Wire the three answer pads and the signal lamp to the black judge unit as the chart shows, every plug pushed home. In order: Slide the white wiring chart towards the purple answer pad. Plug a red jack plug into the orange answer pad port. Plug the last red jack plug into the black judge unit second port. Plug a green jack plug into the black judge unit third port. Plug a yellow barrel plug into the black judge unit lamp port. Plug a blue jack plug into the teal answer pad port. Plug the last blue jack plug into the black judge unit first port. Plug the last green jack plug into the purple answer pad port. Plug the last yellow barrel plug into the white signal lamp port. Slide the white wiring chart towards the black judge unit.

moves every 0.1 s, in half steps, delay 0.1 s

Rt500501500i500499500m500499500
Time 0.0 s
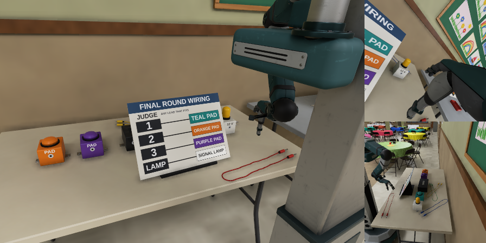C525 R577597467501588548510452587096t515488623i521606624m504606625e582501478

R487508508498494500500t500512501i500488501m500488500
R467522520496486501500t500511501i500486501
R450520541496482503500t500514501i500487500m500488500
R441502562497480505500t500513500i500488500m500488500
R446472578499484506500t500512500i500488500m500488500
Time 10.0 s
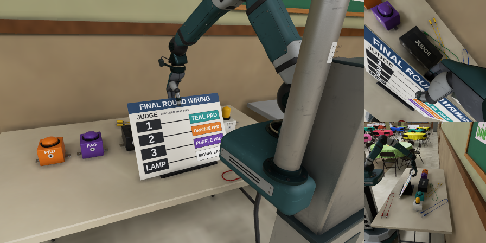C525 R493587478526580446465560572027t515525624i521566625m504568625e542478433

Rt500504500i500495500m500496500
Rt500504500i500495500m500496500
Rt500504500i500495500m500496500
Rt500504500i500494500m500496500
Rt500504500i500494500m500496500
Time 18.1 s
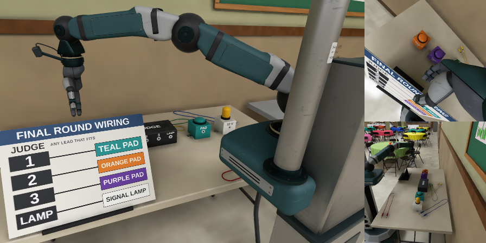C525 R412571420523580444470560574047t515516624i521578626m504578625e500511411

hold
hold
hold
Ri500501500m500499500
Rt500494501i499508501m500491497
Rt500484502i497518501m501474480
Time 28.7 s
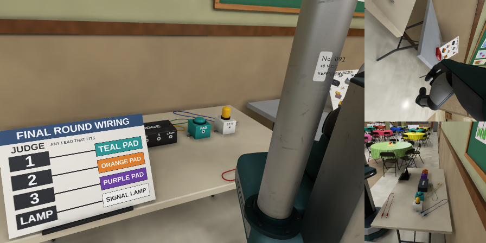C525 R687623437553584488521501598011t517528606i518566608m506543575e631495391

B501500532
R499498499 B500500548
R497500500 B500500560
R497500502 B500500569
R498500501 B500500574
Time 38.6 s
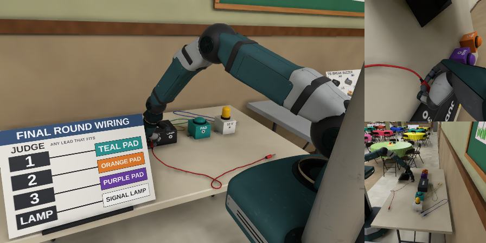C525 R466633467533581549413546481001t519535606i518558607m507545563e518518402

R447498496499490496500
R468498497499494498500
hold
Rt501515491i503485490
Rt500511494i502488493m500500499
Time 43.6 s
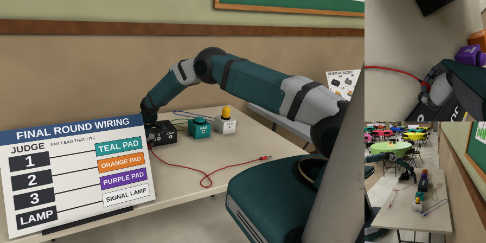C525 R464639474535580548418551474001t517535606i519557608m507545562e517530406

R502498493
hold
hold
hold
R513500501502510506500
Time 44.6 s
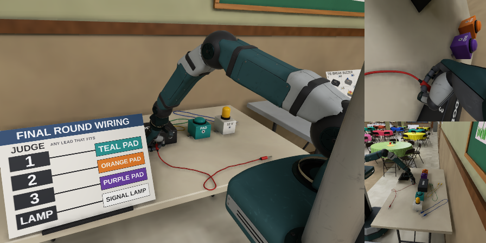C525 R475638473535584542408538500002t518534606i520557608m507545562e521521406

R570498511507554538500t502513494i502487492
R572498511507554540500t502515492i503486491
R574498510505554540500t503517491i504484490
R574498510506552542500t503518490i504483488
R570498511507548540500
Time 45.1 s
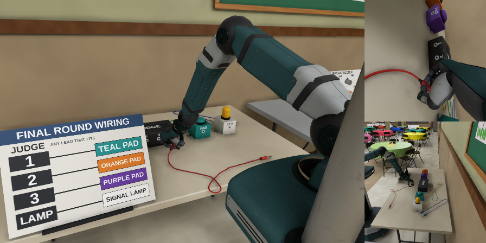C525 R492638475522592533412504547001t518535606i518557608m507545562e531512409

R565502508507542538500
R556508507505536532500
R547516505503528526500
R528526504502516516500t502516491i504484489
R514532504502508508500t502512494i503487492m500500499
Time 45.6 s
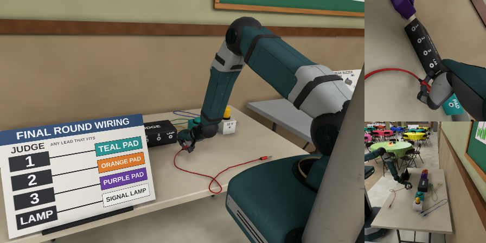C525 R505640476505595532434479572001t518535606i518557608m507545562e538512413

R505522503t501508497i502491495
Ri502492495
hold
Rm500500501
hold
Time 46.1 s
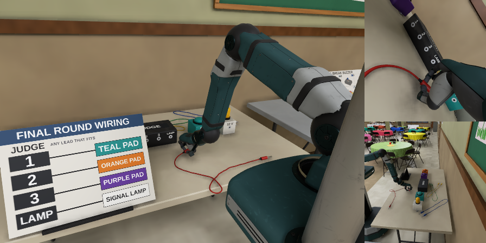C525 R506644477504594533436477574002t519535606i519557608m507545562e538516415

hold
R500504500
R500508500
R500510500
R500508500
R500508500
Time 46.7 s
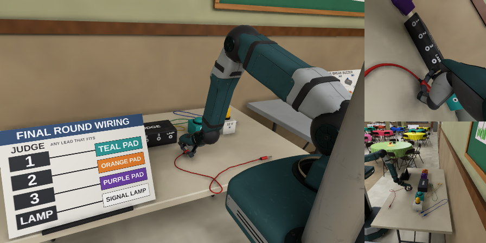C525 R506645477504594533436477574002t518535606i519557608m507545562e538517416

R500510500
R500510500
R500510500
Rt501509496i501490494
R500500500t502511495i502488493
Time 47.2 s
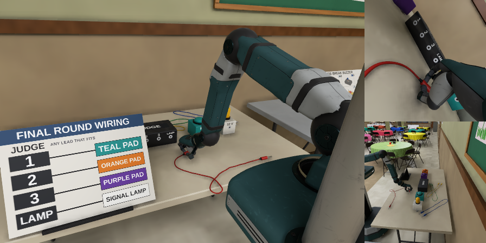C525 R506647477504594533436477573002t518535606i519558608m507545562e538519416

hold
hold
Rt502512494i499488492
hold
hold
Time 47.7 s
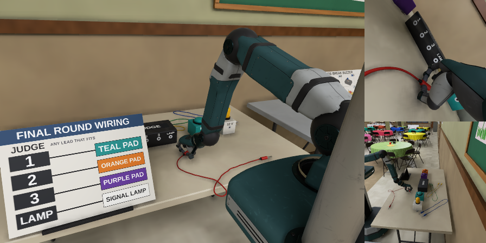C525 R506647477504594533436477573001t518535606i522557608m507545562e538519416

Rt501509496i502490494
Rt501505498i501494497
Rt500502499i500498499
R500502500t500499500i500501500
Rt500497501i499503500
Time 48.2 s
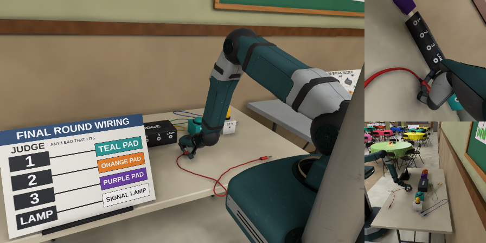C525 R506647477504594533436477573002t518534606i518558608m507545562e538519416

R502498499t500494501i499506500
R502488499t500492502i499507499m500499505
R502474499t499492502m500499506
R500460500t499498500i500502500m500500506
R500454500t499501499m500500506
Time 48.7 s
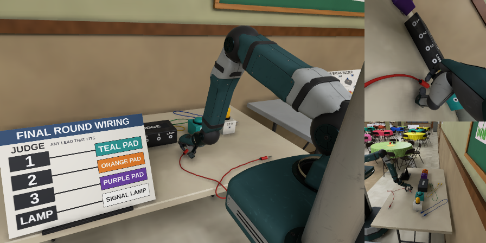C525 R506644477504594533436477573013t518527607i517566607m507544566e538517415

R501454502t500503499m500500505
R500462500m500499504
R500476500
hold
hold
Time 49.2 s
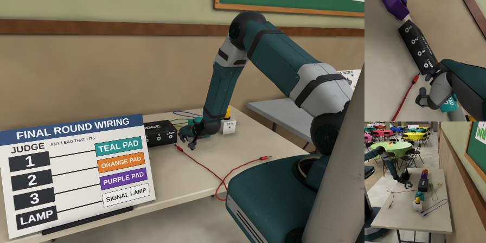C525 R506634477504594533436477573011t517528607i518566608m507543573e540508412

R504500501
R527500499499504498500
R553502497499506496500
R578502496496510495500
R594502496496512493500
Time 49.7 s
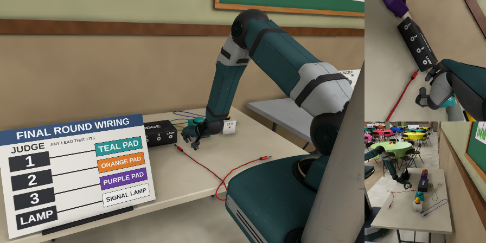C525 R511634476506594532438478575011t517528607i518566608m507543574e542507413

R605504495496514493500
R609504496494516493500
R611504495494518493500
R611504495493518491500
R613504495493516491500
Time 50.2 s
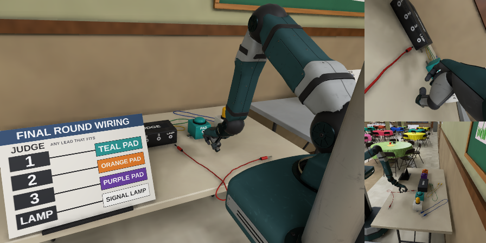C525 R537635475515595527447485583011t517528607i518566608m507543574e554504415

R611502495494518493500
R611502495494518493500
R613502497494518493500
R612504497492518494500
R611504495492520494500
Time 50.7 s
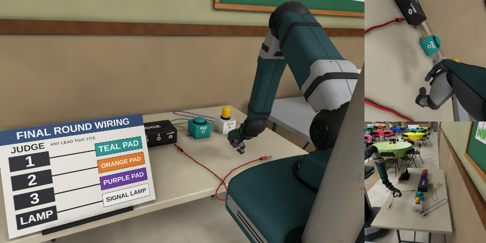C525 R565636473524595519460492591011t517528607i518566608m507543574e569502416

R603502495493518496500
R593502496494516495500
R578502496495512497500
R563502496497510497500
R541500497498506499500
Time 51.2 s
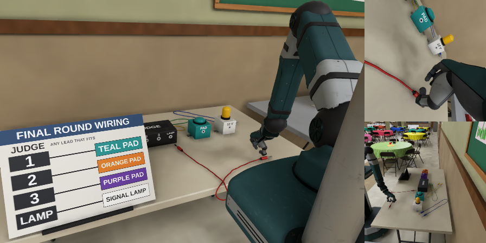C525 R589637471529595509474499596011t517528607i518566608m507543574e582501416

hold
hold
hold
R502518501
R501536502
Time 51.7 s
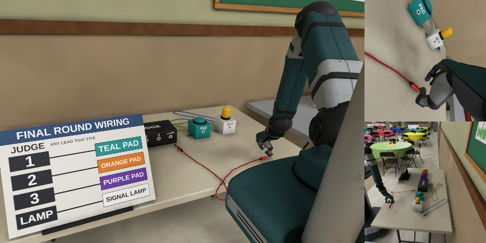C525 R594637471530595507476500597011t517528607i518566608m507543574e585501415

R501544502
R500540500
R500532500
R500524500
R499514498
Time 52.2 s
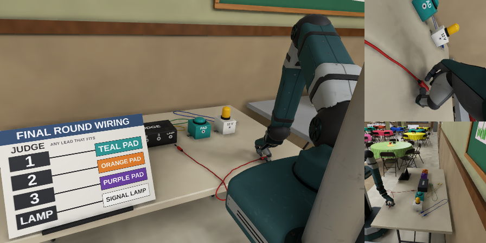C525 R594646471530595507476500597011t517528607i518566608m507543574e585509420

R499506498
hold
hold
Rt500504500i500496501
hold
hold
